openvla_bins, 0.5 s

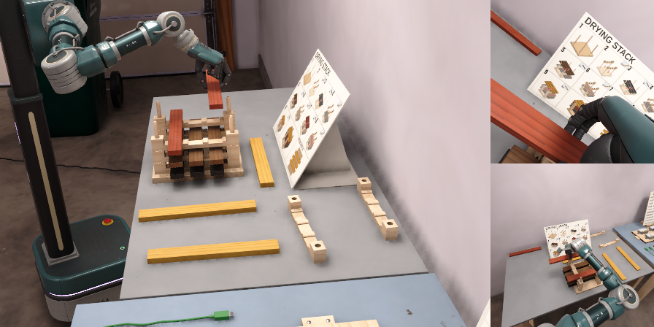R -97 -238 1758, 6 88 46, 99 -10 5, 32, tips 15 25 124, 24 72 125, 7 72 125, -10 43 56, -22 42 51. Base. Camera 796, -5 -89 -46

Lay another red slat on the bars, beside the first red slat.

91 188 84 128 129 130 45 128 127 129 128 129 128 128 129 127 128 128 128 128 128 128 128 128 128
